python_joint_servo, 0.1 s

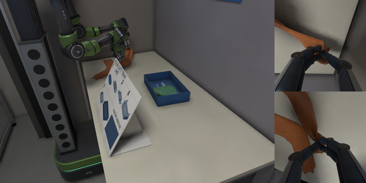R joints -29 -3 101 42 -90 86, 394 41 106, 14 13 -98, 53 -85 -3, 0, tips 0 -8 145, 12 5 146, -12 5 146. L joints 0 4 94 -41 -86 -90, 533 292 109, 19 1 -98, 4 100 2, 0, tips 0 8 146, 12 -5 147, -12 -4 147. Torso joints 747. Base. Camera 156 -1223 625, 24 81 -53, 95 -30 -4
right.servo_j([-0.498, -0.052, 1.766, 0.742, -1.574, 1.504])
right.gripper.move(0.000)
right.move_thumb(0.000, -0.008, 0.145)
right.move_index(0.012, 0.005, 0.146)
right.move_middle(-0.012, 0.005, 0.146)
left.servo_j([-0.005, 0.063, 1.649, -0.711, -1.507, -1.566])
left.gripper.move(0.000)
left.move_thumb(0.000, 0.008, 0.146)
left.move_index(0.012, -0.005, 0.147)
left.move_middle(-0.012, -0.004, 0.147)
torso.move(0.747)
base.move(0.000, 0.000, 0.000)

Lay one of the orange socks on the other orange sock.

right.servo_j([-0.496, -0.121, 1.866, 0.743, -1.602, 1.490])
right.move_thumb(0.000, 0.008, 0.138)
right.move_index(0.012, -0.008, 0.140)
right.move_middle(-0.012, -0.007, 0.140)
left.servo_j([-0.026, -0.014, 1.763, -0.709, -1.555, -1.544])
left.move_thumb(0.000, -0.010, 0.137)
left.move_index(0.012, 0.008, 0.141)
left.move_middle(-0.012, 0.009, 0.140)
